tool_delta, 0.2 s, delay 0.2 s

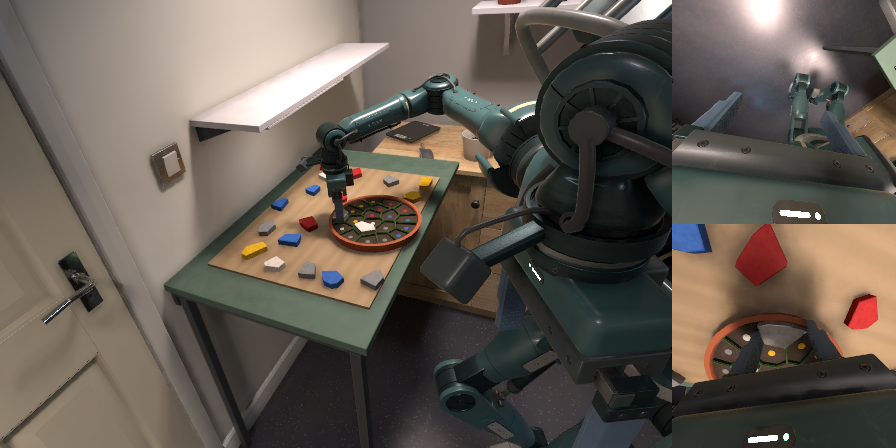R -48 579 934, 0 100 0, -5 0 100, 61. L 129 279 190, 0 100 0, -6 0 100, 110. Base. Camera 626, -5 55 83, 100 10 0

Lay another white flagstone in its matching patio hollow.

R500500501500500500515 L500500500 B500500500
